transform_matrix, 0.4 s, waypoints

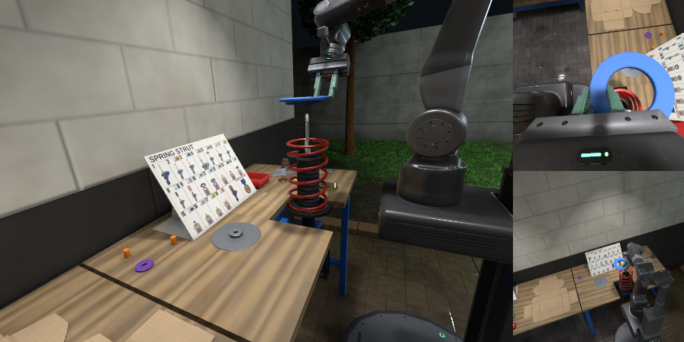R 339 13 403, 2 58 -82, 100 -3 0, 32. Base. Camera 165 751 418, 47 -83 -30, -88 -47 -8
matrix: 0.022 1.000 0.018 0.339 0.817 -0.028 0.576 0.013 0.576 0.002 -0.818 0.403; gripper: 0.032
base: 0.000 0.000 0.000

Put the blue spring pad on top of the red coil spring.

matrix: -0.005 1.000 -0.003 0.343 0.818 0.006 0.575 -0.031 0.575 0.000 -0.818 0.384; gripper: 0.000
